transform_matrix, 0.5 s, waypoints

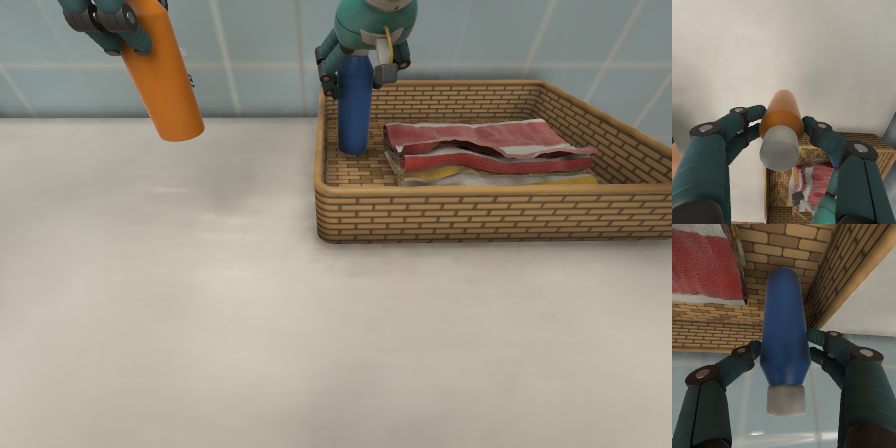R 646 -31 121, 63 11 -76, -20 98 -2, 47, tips 0 -32 145, 12 32 146, -12 33 147. L 472 160 212, -1 1 -100, 100 2 -1, 37, tips 0 27 145, 12 -27 146, -12 -29 146. Base. Head 0 42. Camera 192 0 248, 74 0 -67, 0 -100 0
right matrix: -0.746 -0.199 0.635 0.646 -0.164 0.980 0.114 -0.031 -0.645 -0.019 -0.764 0.121; gripper: 0.047; thumb: 0.000 -0.032 0.145; index: 0.012 0.032 0.146; middle: -0.012 0.033 0.147
left matrix: -0.022 1.000 -0.006 0.472 1.000 0.022 0.006 0.160 0.006 -0.005 -1.000 0.212; gripper: 0.037; thumb: 0.000 0.027 0.145; index: 0.012 -0.027 0.146; middle: -0.012 -0.029 0.146
base: 0.000 0.000 0.000
head: 0.000 0.735

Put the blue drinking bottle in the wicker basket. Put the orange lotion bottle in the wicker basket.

right matrix: -0.746 -0.199 0.636 0.645 -0.164 0.980 0.114 -0.031 -0.646 -0.019 -0.763 0.114; gripper: 0.032; thumb: 0.000 -0.019 0.142; index: 0.012 0.023 0.145; middle: -0.012 0.021 0.145
left matrix: -0.022 1.000 -0.005 0.472 1.000 0.022 0.006 0.160 0.006 -0.005 -1.000 0.213; gripper: 0.023; thumb: 0.000 0.015 0.142; index: 0.012 -0.020 0.145; middle: -0.012 -0.018 0.143
